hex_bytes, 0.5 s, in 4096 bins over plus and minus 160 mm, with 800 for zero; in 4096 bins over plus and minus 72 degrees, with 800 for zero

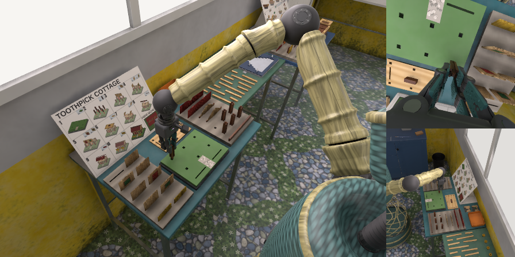R -76 785 649, 1 100 0, -60 0 -80, 15. Camera 890, 2 72 69, 100 -3 0

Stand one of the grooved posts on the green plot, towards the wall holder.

7FD8008987F780080AFFF
